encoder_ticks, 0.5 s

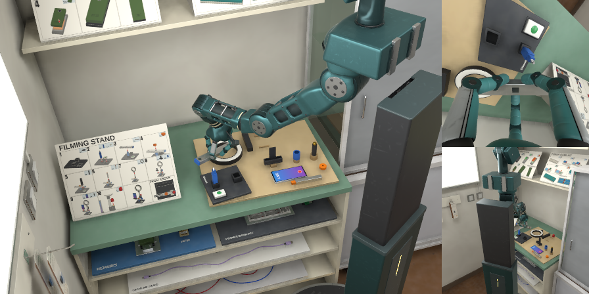R joints -9 41 49 -25 -108 -50, 580 44 153, 14 11 -98, 55 82 17, 31, tips 0 -22 150, 18 10 150, -25 14 152. Torso joints 830. Base. Camera -513 991 1375, 58 -51 -64, -71 -70 -7
1951,2510,2608,1766,825,1477,31,0,-22,150,18,10,150,-25,14,152,830,0,0,2048

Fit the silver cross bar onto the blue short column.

1911,2452,2749,1685,849,1234,16,0,-17,148,9,5,146,-9,5,145,831,0,0,2048
